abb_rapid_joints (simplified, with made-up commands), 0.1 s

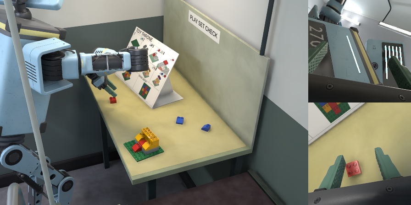R joints 108 30 -112 134 -132 108 148, 395 -189 81, 48 -40 -78, -66 -75 -2, 54. L joints -2 15 -2 133 135 -74 -134, 233 109 239, -4 -82 57, 63 42 65, 110. Torso joints 435. Base. Camera -590 -1353 987, 62 57 -54, 67 -74 0
T_ROB_R: MoveAbsJ [108.4,30.2,-112.5,133.7,-132.1,108.0,148.2], v10, fine, tool0;
T_ROB_R: g_MoveTo 54.2;
T_ROB_L: MoveAbsJ [-2.1,15.1,-2.3,132.9,135.3,-73.5,-134.5], v10, fine, tool0;
T_ROB_L: g_MoveTo 110.0;
Set_torso [434.6];
Set_base [0.0,0.0,0.0];

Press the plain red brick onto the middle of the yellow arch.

T_ROB_R: MoveAbsJ [109.1,24.4,-115.6,130.1,-133.5,106.5,147.4], v300, fine, tool0;
T_ROB_L: MoveAbsJ [-1.9,15.2,-2.3,133.2,135.2,-73.3,-134.3], v20, fine, tool0;
Set_torso [433.8];
